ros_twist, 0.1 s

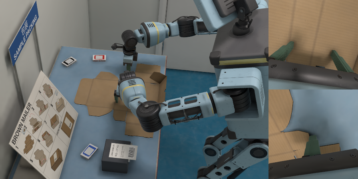R 600 -182 17, 1 -1 -100, 18 -98 1, 0. L 523 50 17, 5 -27 -96, -99 -17 0, 110. Base. Camera 121 1396 1435, 20 -70 -69, -95 -30 3

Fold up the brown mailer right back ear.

right_twist: {linear: {x: -0.004, y: 0.029, z: 0.077}, angular: {x: 0.00, y: 0.00, z: 0.00}}
right_gripper: {position: 0.000}
left_twist: {linear: {x: 0.000, y: 0.000, z: 0.000}, angular: {x: 0.00, y: 0.00, z: 0.00}}
left_gripper: {position: 0.110}
cmd_vel: {linear: {x: 0.000, y: 0.000}, angular: {z: 0.00}}
